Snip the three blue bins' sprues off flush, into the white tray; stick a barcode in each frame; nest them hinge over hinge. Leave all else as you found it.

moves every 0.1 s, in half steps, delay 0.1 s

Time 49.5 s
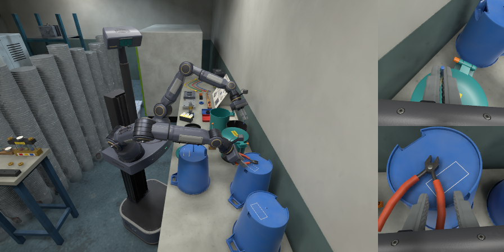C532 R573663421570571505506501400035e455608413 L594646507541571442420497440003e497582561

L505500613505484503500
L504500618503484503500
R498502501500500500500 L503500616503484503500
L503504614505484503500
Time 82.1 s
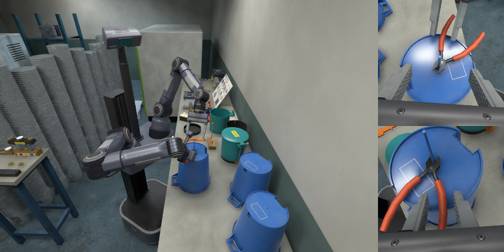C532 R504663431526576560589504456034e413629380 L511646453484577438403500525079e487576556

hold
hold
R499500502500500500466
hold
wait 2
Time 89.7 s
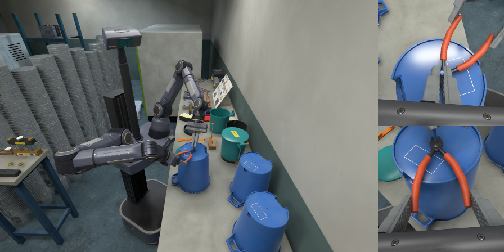C532 R491665428551570551571500429078e385625383 L510657445484576438403500526003e494579548

hold
L496496501
hold
hold
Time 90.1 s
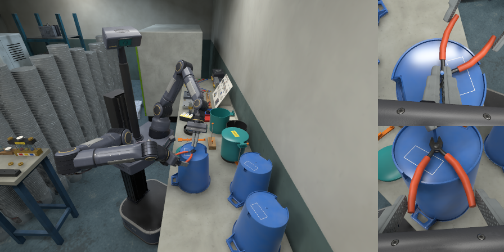C532 R492665429551570551571500429106e385625383 L509657445483576438403500526003e494579548

hold
L499496502
L499494502
L499492502
hold
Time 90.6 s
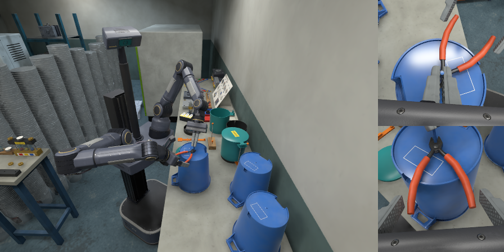C532 R492665429551570551571500429106e385625383 L509656445483576438403500526003e494579549

L501494502
hold
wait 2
L497500505
L497502505500500500540
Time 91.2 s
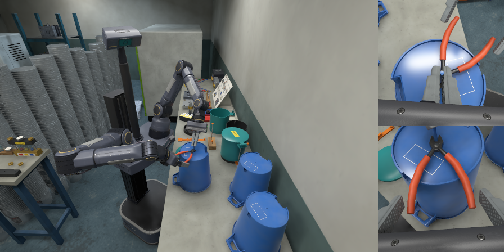C532 R492665429551570551571500429106e385625383 L509656445483576437403500526003e494579548

L499502502500500500540
R499498502 L499500502500500500540
L499498502500500500540
L499498502500500500540
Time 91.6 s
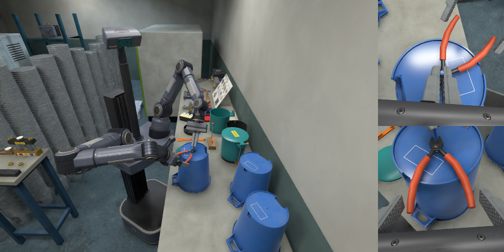C532 R492665429551570551571500429106e385625383 L509657445483576438403500526007e494579548

L499500502500500500540
L499500502500500500540
L499498502500500500537
hold
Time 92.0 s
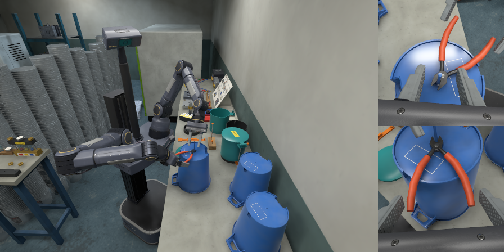C532 R492665429551570551571500429106e385625383 L509657445483576438403500526043e494579548

hold
hold
hold
hold
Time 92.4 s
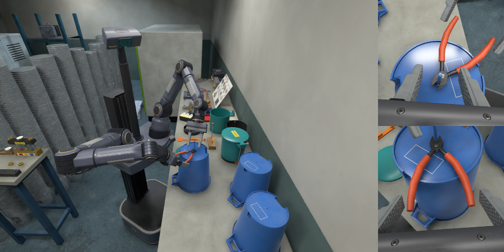C532 R492665429551570551571500429106e385625383 L509657445483576438403500526057e494579548

hold
hold
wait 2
L500494506
L502488512
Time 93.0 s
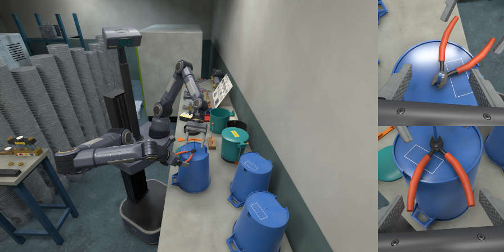C532 R492665429551570551571500429106e385625383 L509656445483576438403500526079e493579549

L504480520
L505476524
L504478520
L502484514
